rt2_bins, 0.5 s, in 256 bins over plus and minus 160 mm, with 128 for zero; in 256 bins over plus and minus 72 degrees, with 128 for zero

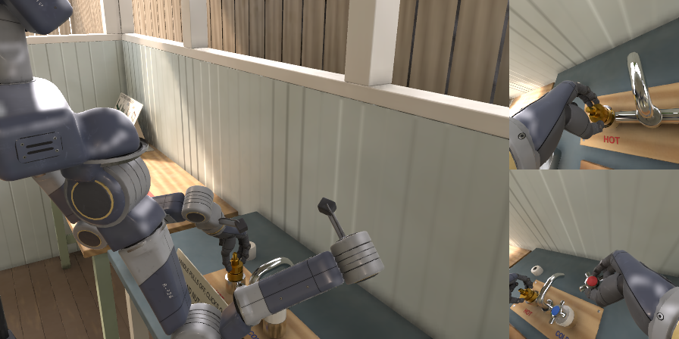R 480 -347 220, 8 71 -70, 99 -11 0, 12, tips 15 28 124, 16 64 125, 6 45 62, -10 43 55, -22 42 51. L 469 -50 95, 0 -1 -100, -97 -23 0, 33, tips 14 -23 124, 24 -71 125, 6 -71 125, -10 -40 63, -21 -40 56. Base. Camera -198 -841 740, 64 69 -35, 73 -68 0

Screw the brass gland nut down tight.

0 128 128 128 128 128 128 254 128 128 128 128 128 128 128 128 128 128 128 128 128 128 128 128 128 128 128 128 45 206 128 127 127 128 129 128 128 128 128 128 128 125 128 128 126 128 128 128
